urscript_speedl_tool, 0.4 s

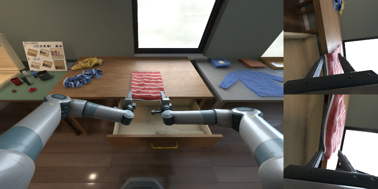R 157 619 587, 0 31 95, 0 -95 31, 62. L -87 620 589, 0 31 95, 0 -95 31, 62. Base. Head 0 45. Camera 1432, 0 71 70, 100 0 0

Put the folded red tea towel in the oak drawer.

speedl(in_tool([0.000, 0.017, -0.013, 0.00, 0.00, 0.00]), a=5) # right
rq_move(133) # right
speedl(in_tool([-0.001, 0.018, -0.015, 0.00, 0.00, 0.00]), a=5) # left
rq_move(131) # left
set_base([0.000, 0.000, 0.000])
set_head([0.00, 0.00])
